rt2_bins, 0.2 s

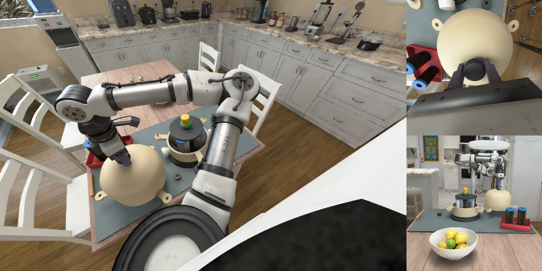R 586 94 248, 0 0 -100, -97 -26 0, 44. Base. Head -27 49. Camera 240 -35 653, 58 -30 -76, -45 -89 0

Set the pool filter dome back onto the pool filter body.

0 128 127 165 129 127 124 178 128 128 128 128 128
